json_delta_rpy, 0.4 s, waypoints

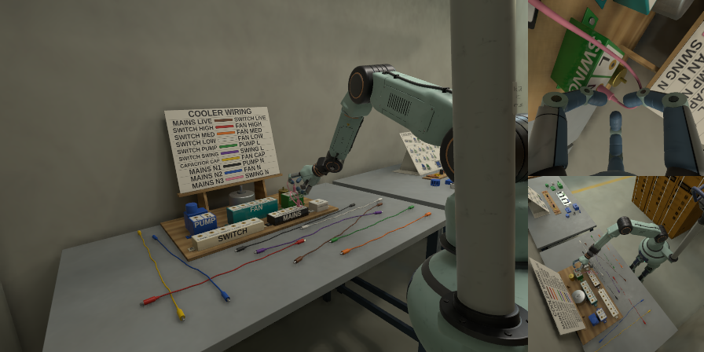R 740 -189 914, 85 11 -52, 52 2 85, 25, tips 0 -22 133, 17 10 133, -17 10 133. Base. Camera -175 567 1227, 82 -53 -22, -55 -83 -6

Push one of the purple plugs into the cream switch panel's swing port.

{"arm": {"position": {"x": -112.9, "y": -12.4, "z": 85.8}, "rotation": {"roll": -11.5, "pitch": 16.9, "yaw": 11.0}, "grip": 0.16, "thumb": {"thumb_x": 0.0, "thumb_y": 1.6, "thumb_z": -0.1}, "index": {"index_x": 1.1, "index_y": 0.3, "index_z": -0.1}, "middle": {"middle_x": 0.3, "middle_y": -0.5, "middle_z": -0.2}}, "base": {"forward": 0.0, "left": -0.1, "turn_left": 0.0}}
